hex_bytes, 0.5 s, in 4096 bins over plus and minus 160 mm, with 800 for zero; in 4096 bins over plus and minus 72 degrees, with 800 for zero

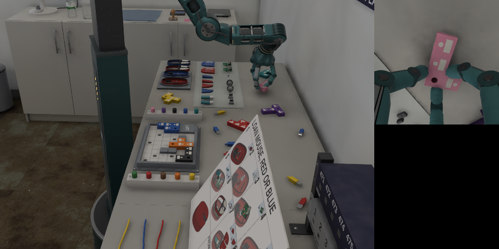R 308 648 1568, 0 100 0, 47 0 -88, 28, tips 0 -22 152, 20 12 152, -19 11 152. Base. Camera 687, 0 47 88, 100 0 0

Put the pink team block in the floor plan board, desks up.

81FAA464A76D842866E92800800800800800800800800800800800800
